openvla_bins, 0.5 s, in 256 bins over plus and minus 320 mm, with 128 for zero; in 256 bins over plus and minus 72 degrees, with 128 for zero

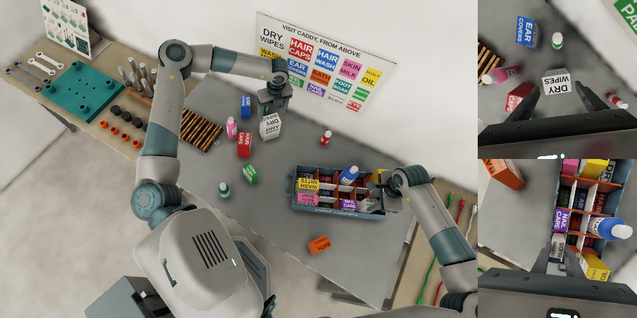R 495 167 969, 3 43 90, 14 -89 43, 32. L 142 -188 1117, 3 43 90, 95 -30 11, 91. Base. Camera 1890, -3 -43 -90

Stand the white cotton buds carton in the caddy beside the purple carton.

128 133 139 128 128 128 58 129 135 142 128 128 128 176 128 128 128
